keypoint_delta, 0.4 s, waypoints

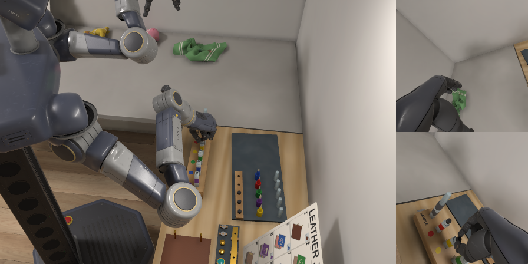R 16 926 865, 0 100 0, 92 0 39, 2, tips 15 34 124, 16 59 125, 7 45 63, -10 42 56, -22 41 51. L -125 660 1225, 0 100 0, -91 0 -40, 96, tips 15 12 123, 21 -106 124, 4 -106 125, -13 -107 122, -28 -104 102. Base. Camera 1041, 0 72 69, 100 0 0

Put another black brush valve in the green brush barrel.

R500500500494500498506500502t500496500i499504500m500499504r500499503l501498502 L500500500 B500500500
